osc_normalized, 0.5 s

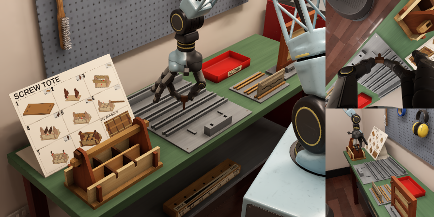R 593 -284 182, 1 0 -100, 89 45 1, 19, tips 0 -23 175, 30 95 176, 0 19 178, -30 108 170. Camera -74 1000 1043, 43 -73 -54, -86 -50 0

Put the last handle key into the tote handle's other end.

[0.214, 0.436, 0.139, 0.009, 0.002, -0.550, 0.95, 0.000, 0.000, 0.000, 0.000, 0.000, 0.000, 0.000, 0.000, 0.000, 0.000, 0.000, 0.000]
